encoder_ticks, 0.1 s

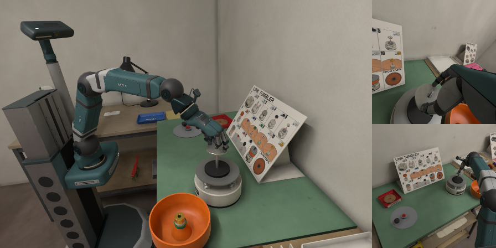R joints 30 21 75 43 29, 636 -302 203, 25 19 -95, 61 -80 0, 33, tips 15 13 125, 15 78 125, 6 44 63. Torso joints 413. Camera 519 -873 575, 3 90 -44, 99 -7 -8
2393,2290,2902,2537,2372,33,15,13,125,15,78,125,6,44,63,413

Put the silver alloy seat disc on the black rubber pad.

2392,2291,2903,2536,2373,18,16,28,123,17,62,124,6,44,63,413
